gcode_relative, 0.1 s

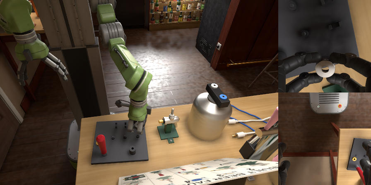R 314 -56 254, 0 0 -100, 0 100 0, 126, tips 18 -74 147, 18 74 147, -18 74 147, -18 -74 147. L 456 273 49, 0 0 -100, -89 45 0, 12, tips 19 15 131, 18 -13 131, -18 -10 130, -18 11 131. Base. Camera 888 189 644, -73 15 -67, 20 98 0

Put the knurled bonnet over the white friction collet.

T2 G91 G1 X0.7 Y3.0 Z7.0 A0.1 B-0.2 C6.5 S0.0
